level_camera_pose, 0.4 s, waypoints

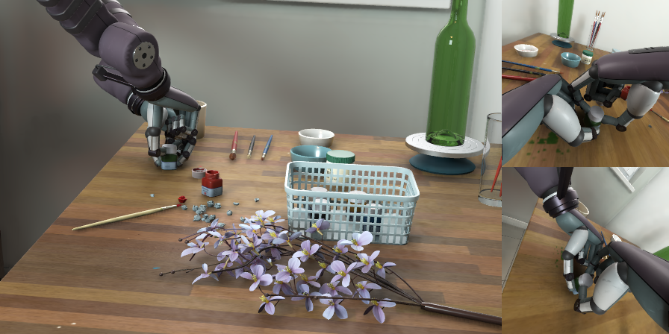R -135 448 1483, 4 100 6, 56 -7 83, 10, tips 15 24 121, 16 61 121, 7 37 66, -9 36 58, -23 35 52. L -125 458 1489, 11 63 -77, -99 0 -14, 15, tips 16 -13 139, 15 -48 141, 7 -38 66, -9 -36 58, -23 -36 52. Camera 473, 1 30 95, 100 -4 0
R466612621504600506556493583010t500500500i500500500m500500500r500500500l500500500 L469615622511563423401500486015t500500500i500500500m500500500r500500500l500500500

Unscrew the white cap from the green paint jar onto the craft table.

R467612621501600507515492599000t500505499i501495498 L469615622510563423401500487000t503467492i505530482m500501501
